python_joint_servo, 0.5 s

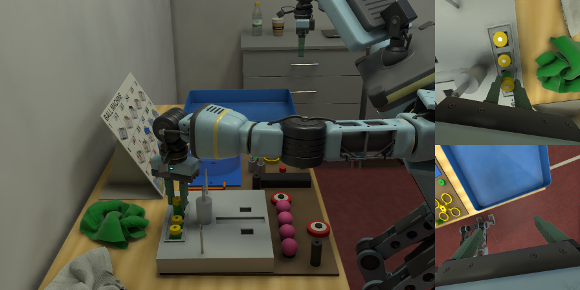R joints 39 119 8 103 122 -98 15, 380 -486 294, 0 0 -100, 0 -100 0, 110. L joints 127 28 -98 44 98 -90 -89, 684 326 101, 0 0 -100, 97 -26 0, 26. Torso joints 346. Base. Camera 408 1302 728, 15 -89 -42, -99 -16 -3
right.servo_j([0.683, 2.072, 0.139, 1.798, 2.126, -1.712, 0.268])
right.gripper.move(0.110)
left.servo_j([2.222, 0.486, -1.715, 0.772, 1.703, -1.574, -1.550])
left.gripper.move(0.026)
torso.move(0.346)
base.move(0.000, 0.000, 0.000)

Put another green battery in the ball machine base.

left.servo_j([2.211, 0.484, -1.713, 0.770, 1.699, -1.564, -1.549])
left.gripper.move(0.020)
